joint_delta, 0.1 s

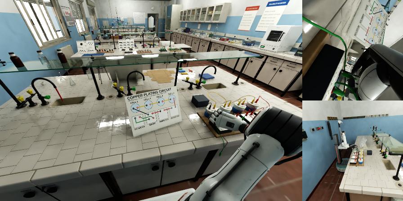R joints 67 36 100 57 92 120, 550 -466 1004, 90 -32 -30, 35 94 3, 4, tips 25 49 155, 25 85 157, 9 62 105, -14 58 90, -30 55 84. Torso joints 516. Base. Camera 27 138 1599, 80 -15 -58, -18 -98 0

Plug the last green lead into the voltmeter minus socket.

R500485498496502516499t500499500i500499500m500500500r500500502l501500502 B500500500
